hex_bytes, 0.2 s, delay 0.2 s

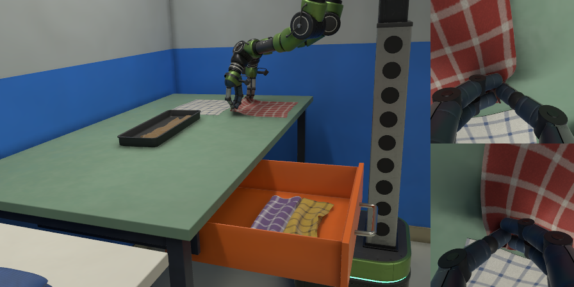R 152 364 2049, -9 100 -4, 4 -3 -100, 0, tips 0 1 142, 12 7 145, -12 13 145. L 60 363 1812, -4 100 9, -66 4 -75, 0, tips 0 1 144, 12 -9 147, -12 -13 144. Base. Camera 1204, -1 28 96, 100 5 0

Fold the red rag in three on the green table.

8018027FB800800800FEF8008008008008008008008008007FE8047FC80B8017FFFFF800800800800800800800800800800800800
